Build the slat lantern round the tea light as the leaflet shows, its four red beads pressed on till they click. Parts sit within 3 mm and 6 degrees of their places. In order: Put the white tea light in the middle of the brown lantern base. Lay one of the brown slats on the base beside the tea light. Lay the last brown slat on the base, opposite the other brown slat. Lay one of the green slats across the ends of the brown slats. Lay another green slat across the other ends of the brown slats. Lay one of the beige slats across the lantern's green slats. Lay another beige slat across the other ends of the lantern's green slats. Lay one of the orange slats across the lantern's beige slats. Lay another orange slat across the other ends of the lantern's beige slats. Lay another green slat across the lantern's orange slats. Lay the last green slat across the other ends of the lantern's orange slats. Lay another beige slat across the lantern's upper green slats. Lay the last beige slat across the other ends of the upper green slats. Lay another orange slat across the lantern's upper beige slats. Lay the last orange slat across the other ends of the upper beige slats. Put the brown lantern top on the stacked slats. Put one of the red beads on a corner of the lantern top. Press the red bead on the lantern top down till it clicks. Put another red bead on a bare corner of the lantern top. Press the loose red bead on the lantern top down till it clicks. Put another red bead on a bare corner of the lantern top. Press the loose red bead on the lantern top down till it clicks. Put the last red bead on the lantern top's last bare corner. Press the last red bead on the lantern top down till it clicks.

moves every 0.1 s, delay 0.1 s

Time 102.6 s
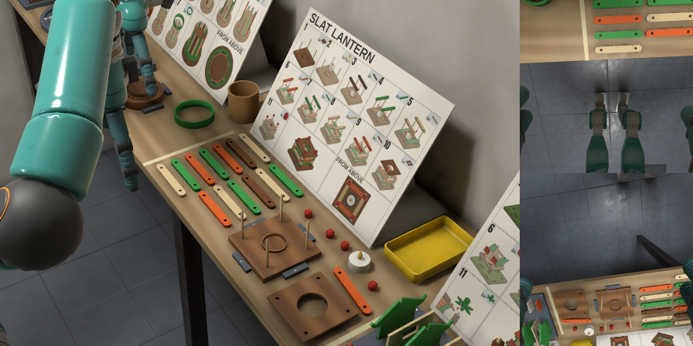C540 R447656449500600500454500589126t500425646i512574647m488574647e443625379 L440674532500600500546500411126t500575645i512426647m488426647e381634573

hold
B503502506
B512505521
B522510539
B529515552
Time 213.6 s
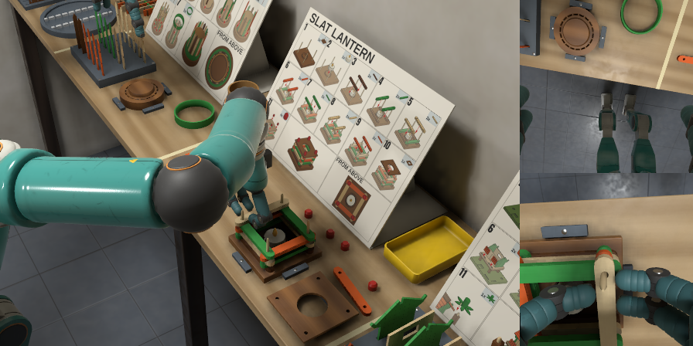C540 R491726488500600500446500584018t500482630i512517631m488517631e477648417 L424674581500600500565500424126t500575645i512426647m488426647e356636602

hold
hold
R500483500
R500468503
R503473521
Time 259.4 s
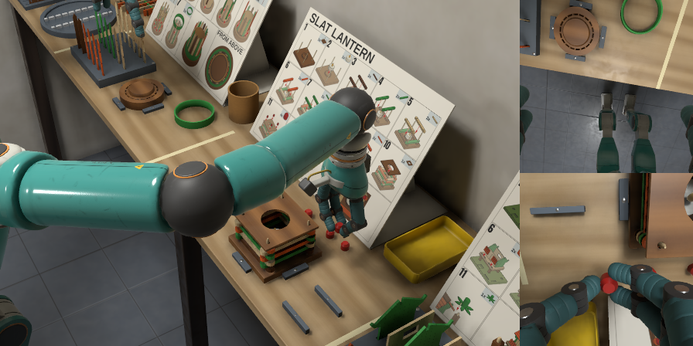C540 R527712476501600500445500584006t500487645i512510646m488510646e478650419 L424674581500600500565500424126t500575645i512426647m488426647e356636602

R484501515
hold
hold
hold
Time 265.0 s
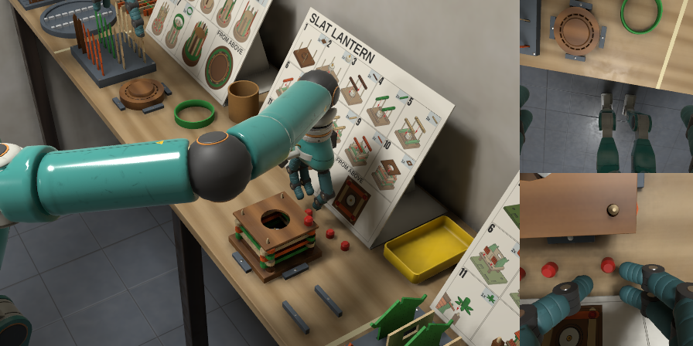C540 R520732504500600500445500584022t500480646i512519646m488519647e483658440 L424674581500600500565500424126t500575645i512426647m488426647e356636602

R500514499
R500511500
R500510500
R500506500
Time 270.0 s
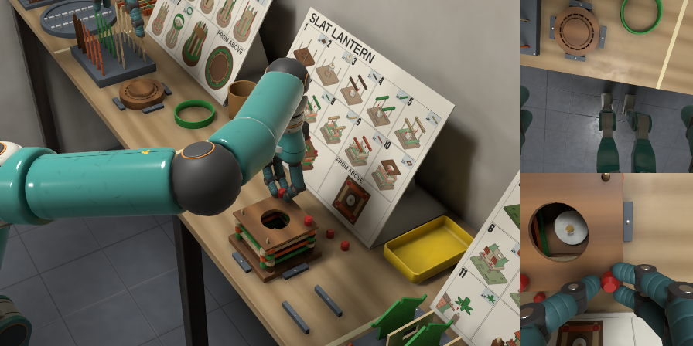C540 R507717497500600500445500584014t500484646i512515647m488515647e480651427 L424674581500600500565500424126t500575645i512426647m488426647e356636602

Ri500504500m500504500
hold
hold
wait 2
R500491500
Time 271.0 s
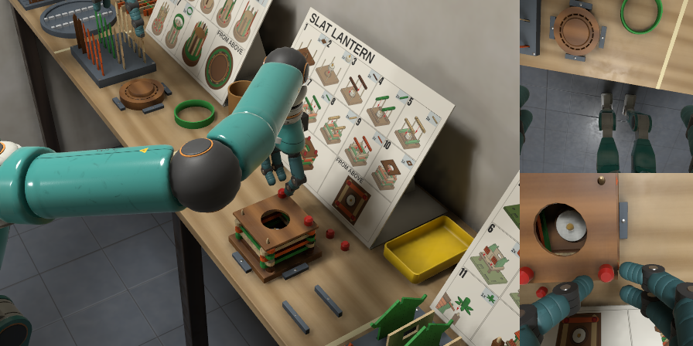C540 R505713500500600500445500584022t500480646i512519647m488519647e480650430 L424674581500600500565500424126t500575645i512426647m488426647e356636602

R497506504
R500507500
R500508499
R500511500e500500500
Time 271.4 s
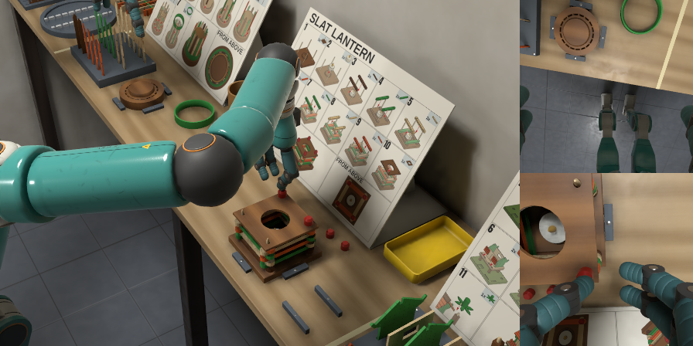C540 R504714502500600500445500584021t500481645i512519647m488519647e481650430 L424674581500600500565500424126t500575645i512426647m488426647e356636602

R500513500
R500512500t500497501
hold
Rt500497502
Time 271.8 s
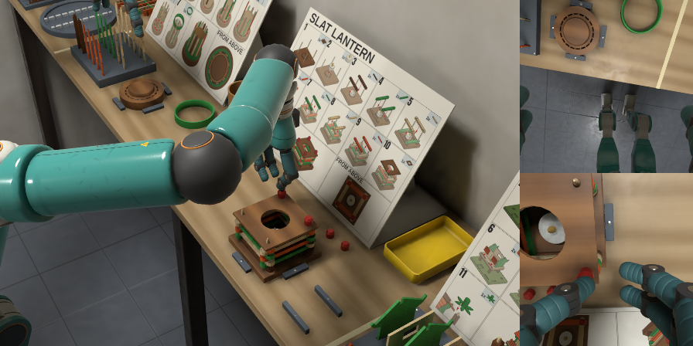C540 R504714502501600500445501584021t500481644i512519647m488519647e481649431 L423674581500600500565500424126t500575645i512426647m488426647e356636602

hold
R500510500t500496503
R500501499
R503491498t500496504
R516485492501505501500
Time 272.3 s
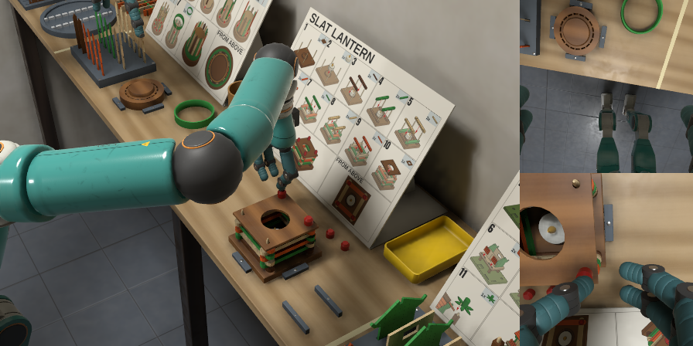C540 R504713502500600499445501584024t500478646i512519647m488519647e481649431 L424674582500600499565500424126t500575645i512426647m488426647e356636602

R529485486501510500500t500501500
R537501483500513500500t500502498
R540519483500515501500
R536532485500515500500t500501499e504511506
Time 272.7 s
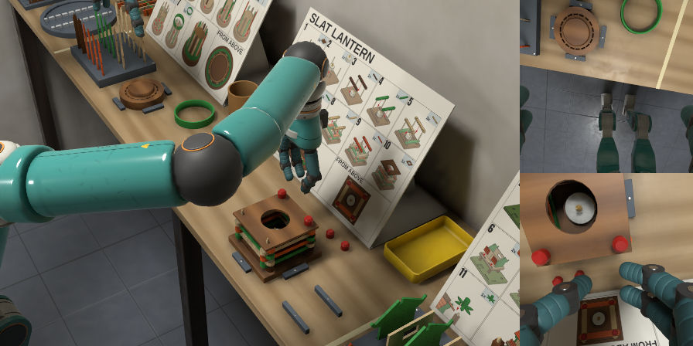C540 R521715495499600500464500593023t500479646i512519647m488519647e481651431 L424674581500600500565500424126t500575645i512426647m488426647e356636602

R530535487500513499500
R521528491500510499500
R513519494500507500500
R506509497
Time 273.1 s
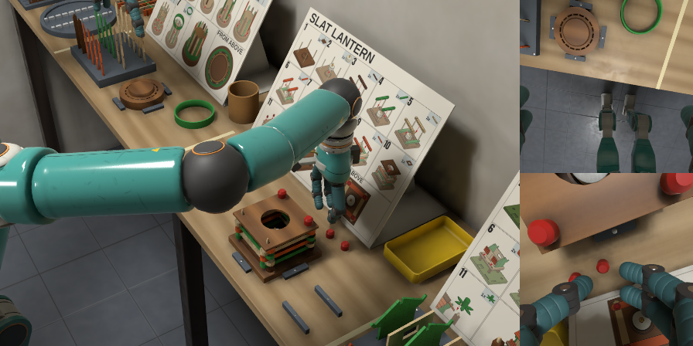C540 R529725491499600500477500597022t500480646i512519647m488519647e482656433 L424674581500600500565500424126t500575645i512426647m488426647e356636602

R502503499
hold
hold
R500512499
R500522498
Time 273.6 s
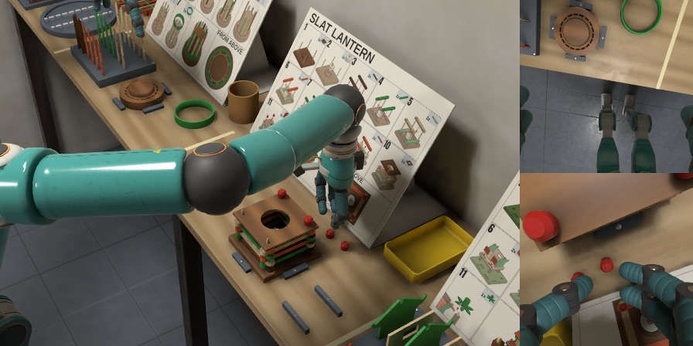C540 R529726491500600500477500597022t500480646i512519647m488519647e483657433 L424674581500600500565500424126t500575645i512426647m488426647e356636602

R499521498
R499514500
R500511500
R500509500
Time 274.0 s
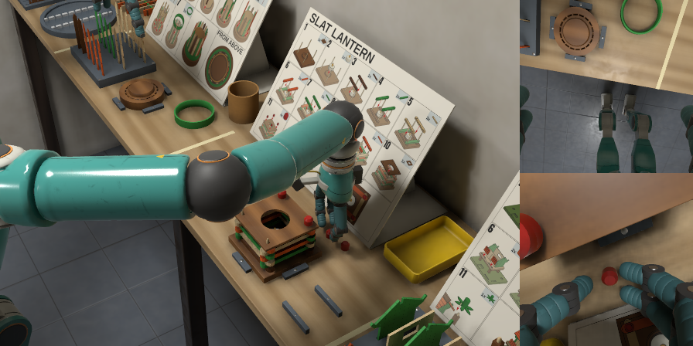C540 R529735490500600500477500597022t500480646i512519647m488519647e483660433 L424674581500600500565500424126t500575645i512426647m488426647e356636602

R500506500
hold
hold
Rt500505500i500496500m500495500
Ri500495500
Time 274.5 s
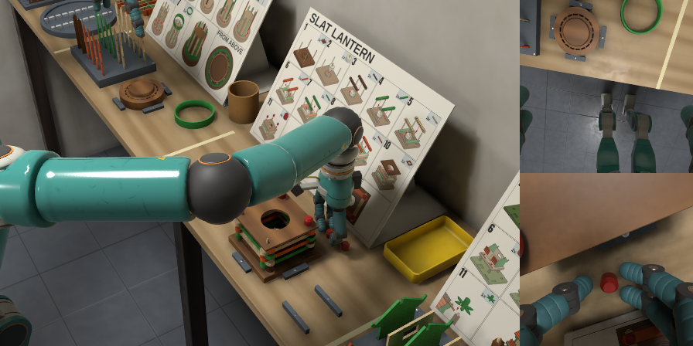C540 R529737490500600500477500597022t500480646i512519647m488519647e483661434 L424674581500600500565500424126t500575645i512426647m488426647e356636602

Rt500506500i500495500m500495500
Rt500506500i500495500m500494500
Rt500505500i500495500m500495500
Rt500506500i500495500m500494500
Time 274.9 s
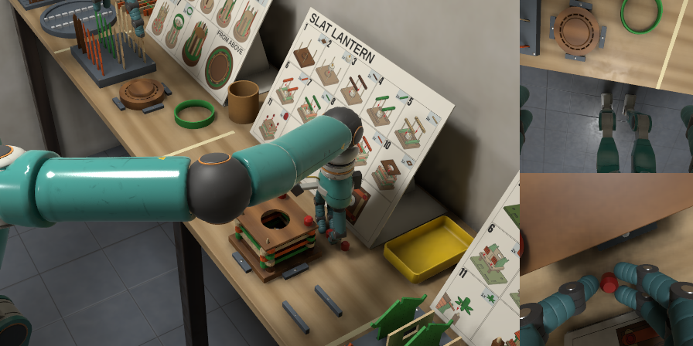C540 R529737490500600500477500597009t500487646i512513647m488513647e483661434 L424674581500600500565500424126t500575645i512426647m488426647e356636602

Rt500501500i500495500m500499500
Rt500503499i500498499m500497499
Rt500507497i500496498m500495498
Rt500508496m500494497
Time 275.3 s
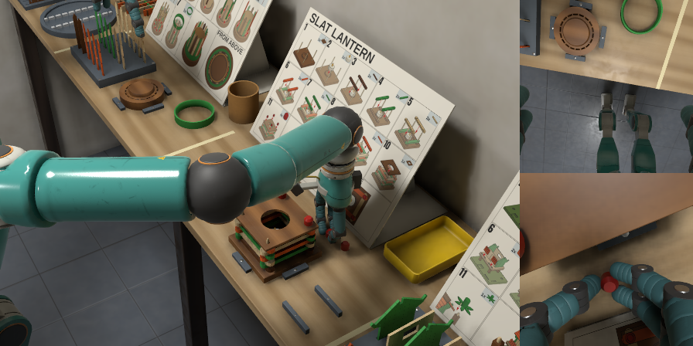C540 R529737490500600500477500597007t500487646i512511647m488512647e483661434 L424674581500600500565500424126t500575645i512426647m488426647e356636602

Rt500509496i500495498m500493497
Rt500508497
Ri500494498
hold
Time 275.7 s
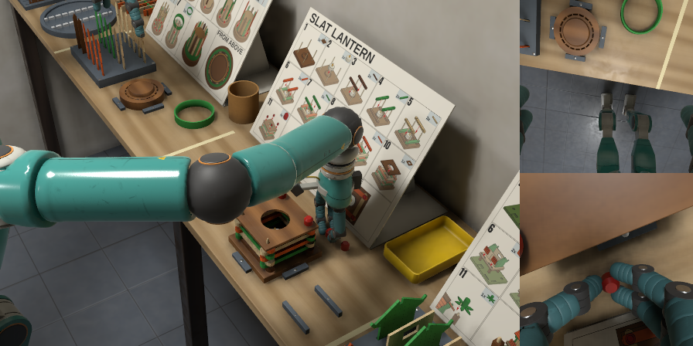C540 R529737490500600500477500597005t500489645i512511647m488511647e483661434 L424674581500600500565500424126t500575645i512426647m488426647e356636602

hold
R500497500
R500492500
R500480500e498489497 Le499500500
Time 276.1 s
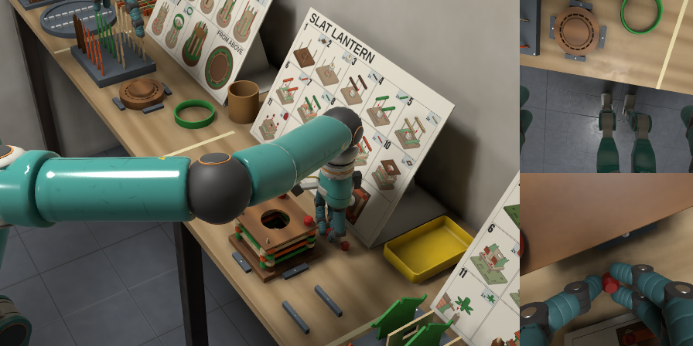C540 R529735490500600500477500597005t500489645i512511647m488511647e483660433 L424674581500600500565500424126t500575645i512426647m488426647e356636602

R499467499500498500500e496484495
R495454497500494500500e495482491
R490448492500490500500e494480487
R478456483500488500500e489481472
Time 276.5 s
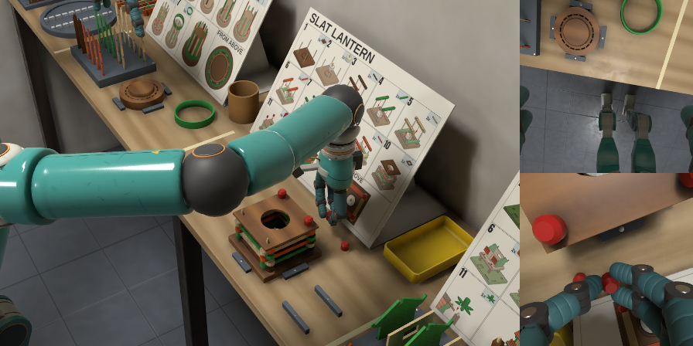C540 R527717489500600500469500595005t500489645i512511647m488511647e481652429 L424674582500600499565500424126t500575645i512426647m488426647e356636602

R466470474500487500500
R458488467500486500500
R456504466499487501500
R463510472499490501500
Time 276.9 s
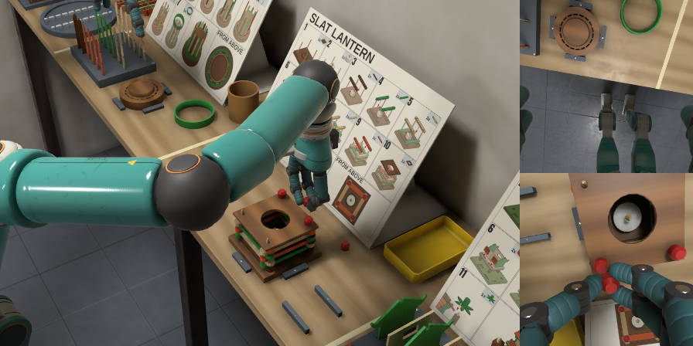C540 R513709477501600500453500588005t500489645i512511647m488511647e474648410 L424674581500600499565500424126t500575645i512426647m488426647e356636602

R473510480500493501500
R485507490
R495503497
hold
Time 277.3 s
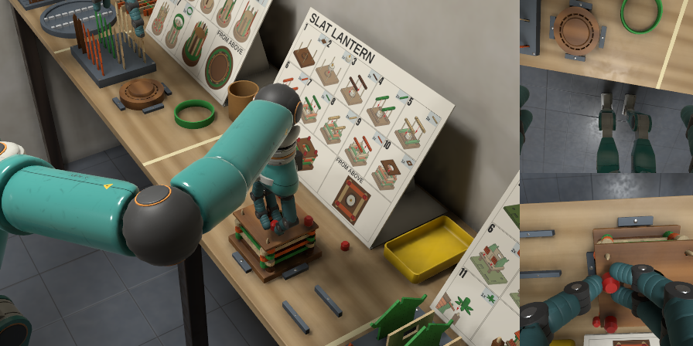C540 R503712470500600500445500584005t500489645i512511647m488511647e470648403 L424674581500600500565500424126t500575645i512426647m488426647e356636602

hold
R495503496
R491506493
R494508495
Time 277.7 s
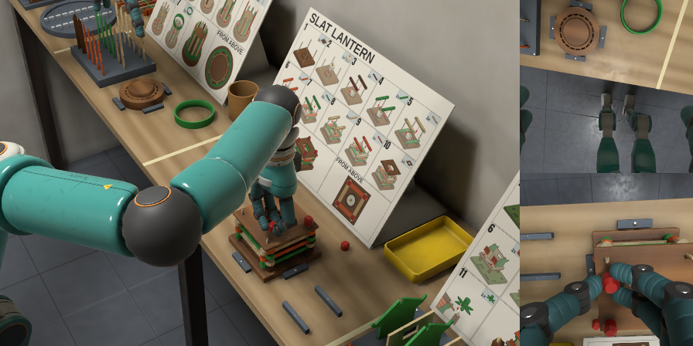C540 R501713468500600500446500584005t500489645i512511647m488511647e468649401 L424674581500600500565500424126t500575645i512426647m488426647e356636602

R498508498
R500508500
R500507500
R500505500
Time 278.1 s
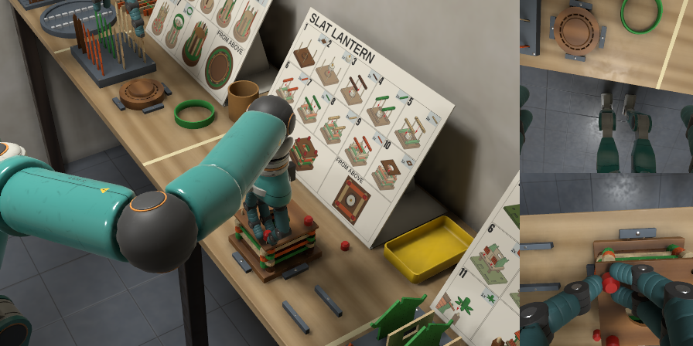C540 R501717468500600500446500584005t500489645i512511647m488511647e468649401 L424674581500600500565500424126t500575645i512426647m488426647e356636602

hold
hold
Rt500505498i500496498m500495498
Rt500502499i500499499m500498499
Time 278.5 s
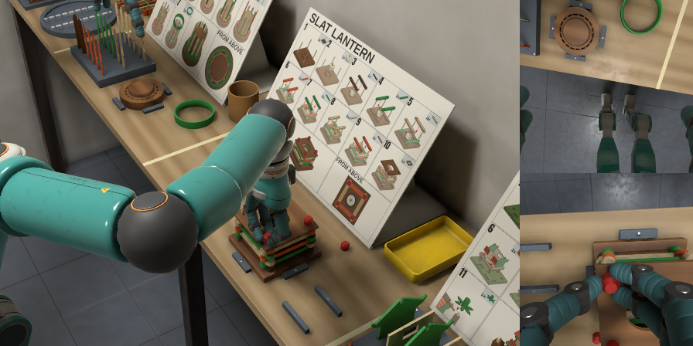C540 R501717468500600500446500584005t500489646i512511647m488511647e468649401 L424674581500600500565500424126t500575645i512426647m488426647e356636602

Rt500499500i500501500m500501500
Rt500498500i500502500m500502500
Rt500497500i500503500m500504500
Rt500496500i500505500m500505500
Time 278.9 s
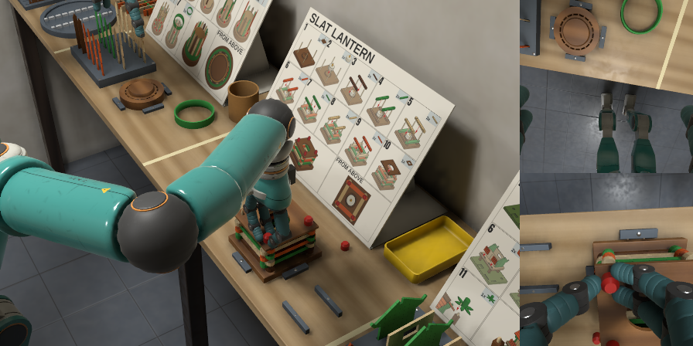C540 R501717468500600500446500584009t500486646i512513647m488513647e468649401 L424674581500600500565500424126t500575645i512426647m488426647e356636602

Rt500493500i500507500m500507500
Ri500505500m500505500
Rm500503500
hold
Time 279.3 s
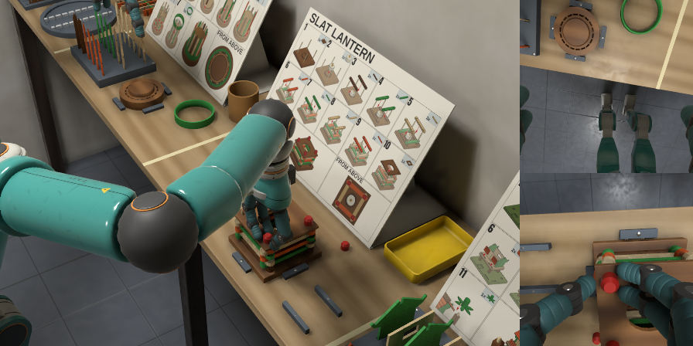C540 R501717468500600500446500584021t500480646i512518647m488519647e468649401 L424674581500600500565500424126t500575645i512426647m488426647e356636602

hold
hold
R500491500
R499483501
R494486509
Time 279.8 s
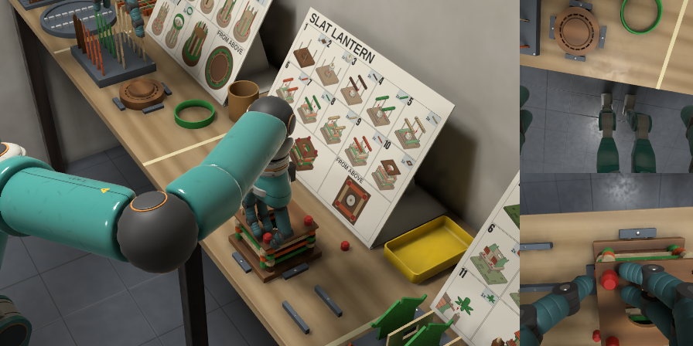C540 R501714468500600500446500584022t500480646i512519647m488519647e468649400 L424674581500600500565500424126t500575645i512426647m488426647e356636602

R489495517
R492503513
R498506505
R500507500
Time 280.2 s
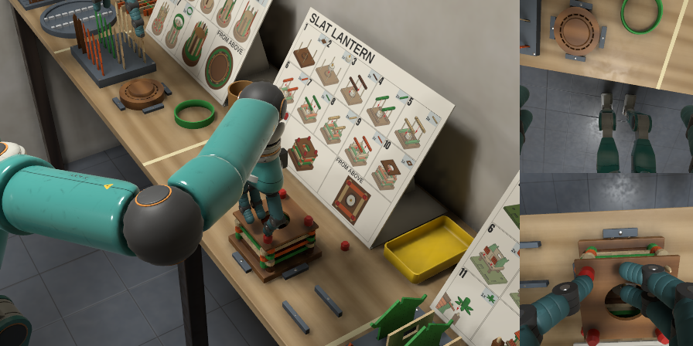C540 R498713473500600500446500584022t500480646i512519647m488519647e470649403 L424674582500600500565500424126t500575645i512426647m488426647e356636602

R500509500
R500512500
R500513501
R500513501
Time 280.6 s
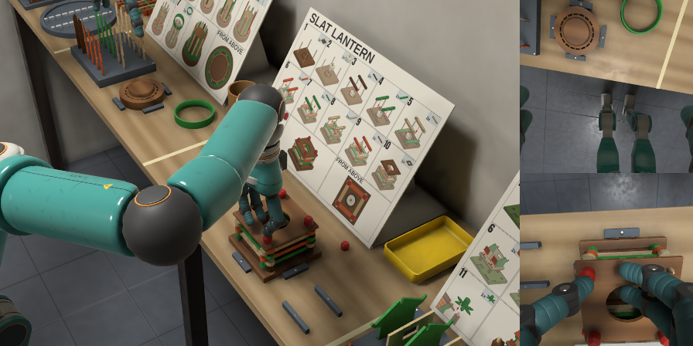C540 R498714473501600500446501584022t500480644i512519647m488519647e470649403 L423674581500600500565500424126t500575645i512426647m488426647e356636602

hold
Rt500499502
hold
R500511501t500498503
R500502501
R502492502
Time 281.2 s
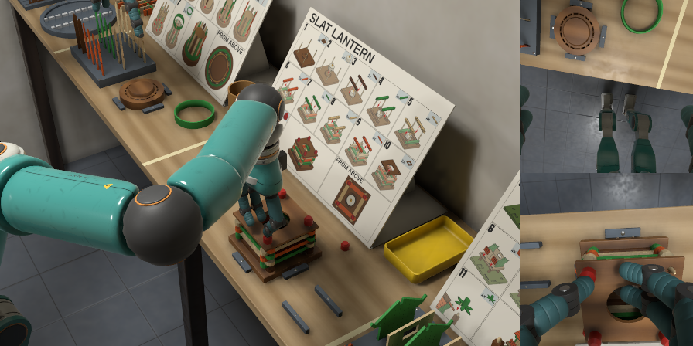C540 R498714473501600499446502584021t500481645i512519647m488519647e470649403 L423674581500600500565500424126t500575645i512426647m488426647e356636602

R517485505
R533482508e510496519
R544490511t500501499e514497527
R550498513
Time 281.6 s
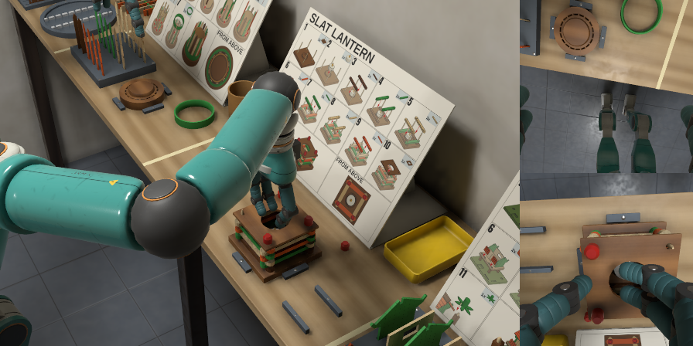C540 R510708476500600500446500584023t500479647i512519647m488519647e474648411 L424674581500600500565500424126t500575645i512426647m488426647e356636602

R551507513
R549514512
R540528510
R529538508
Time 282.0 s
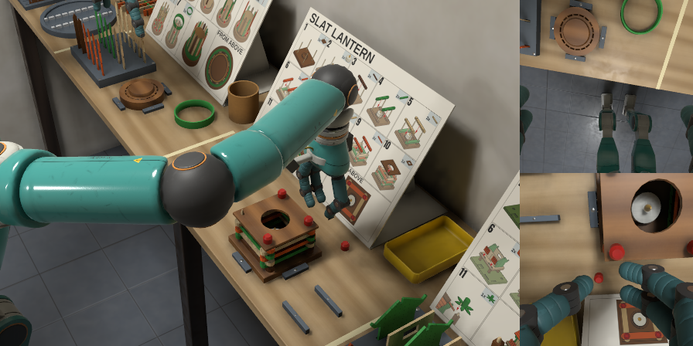C540 R530715482499600500446499584022t500480646i512519647m488519647e480652426 L424674581500600500565500424126t500575645i512426647m488426647e356636602

R519536505
R512526503e504509512
R506513501
hold
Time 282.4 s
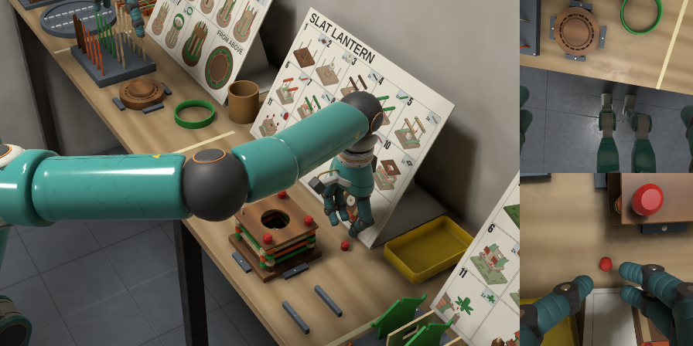C540 R536726483500600500445500584022t500480646i512519647m488519647e482657432 L424674581500600500565500424126t500575645i512426647m488426647e356636602

hold
hold
hold
hold
R500512499
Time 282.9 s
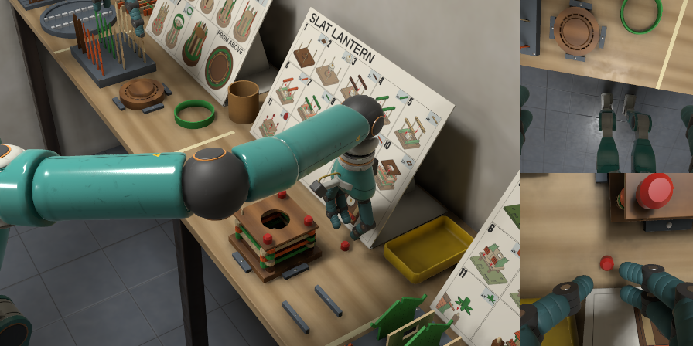C540 R536726483500600500445500584022t500480646i512519647m488519647e482657432 L424674581500600500565500424126t500575645i512426647m488426647e356636602

R499522497
R499521498
R500514499
R500511500
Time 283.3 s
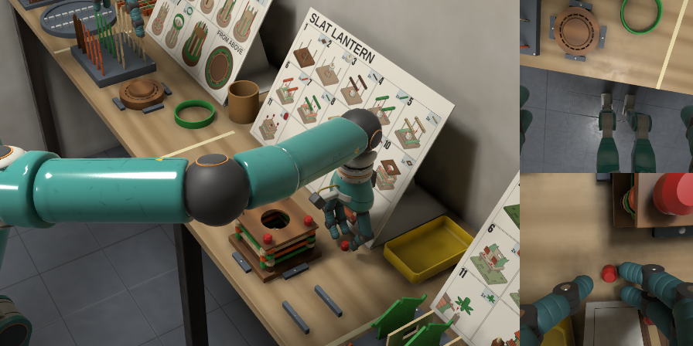C540 R536733482500600500446500584022t500480646i512519647m488519647e483660431 L424674581500600500565500424126t500575645i512426647m488426647e356636602

R500510500
R500506500
hold
hold
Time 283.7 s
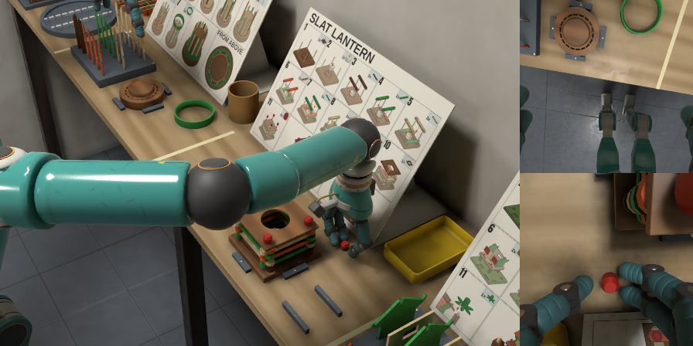C540 R536737482500600500445500584022t500480646i512519647m488519647e483661432 L424674581500600500565500424126t500575645i512426647m488426647e356636602

Rt500506500i500495500m500494500
hold
Ri500495500
Rt500506500i500495500m500494500
Rt500506500i500495500m500494500
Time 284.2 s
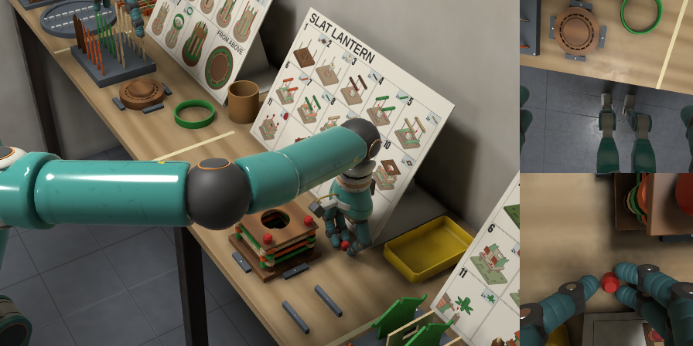C540 R536737482500600500446500584012t500485646i512514647m488514647e483661432 L424674581500600500565500424126t500575645i512426647m488426647e356636602

Rt500506500i500495500m500494500
Rt500502499i500498499m500498499
Rt500505497i500496498m500496498
Rt500508496i500495497m500495497
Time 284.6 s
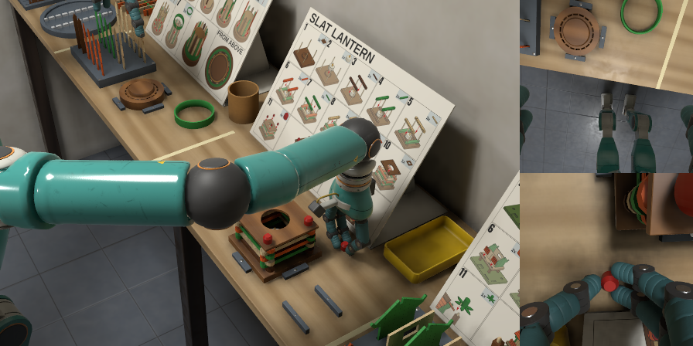C540 R536736482500600500445500584007t500487647i512512647m488511647e483661431 L424674581500600500565500424126t500575645i512426647m488426647e356636602

hold
Ri500495498m500495498
hold
hold
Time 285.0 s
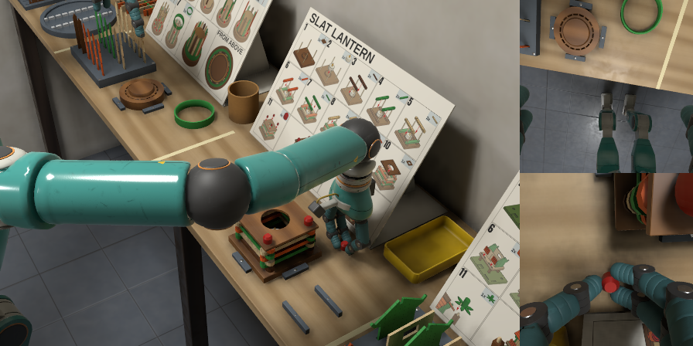C540 R536737482500600500445500584005t500489645i512512646m488511647e483661432 L424674581500600500565500424126t500575645i512426647m488426647e356636602

R500497500
R500492500
R499481500
R497470501
R490460501e495480492
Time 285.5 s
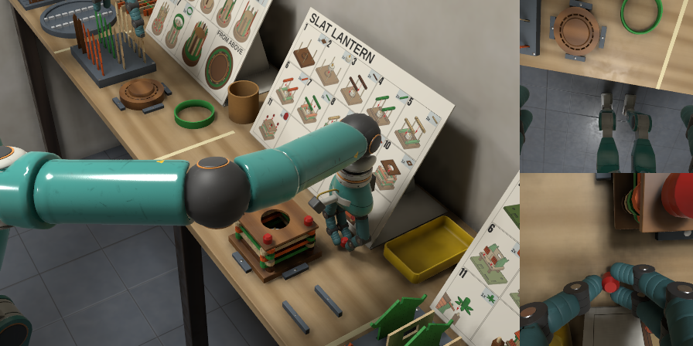C540 R535729482500600500445500584005t500489645i512512646m488511647e482658430 L424674581500600500565500424126t500575645i512426647m488426647e356636602

R481454502
R471456503
R462464504
R453479506
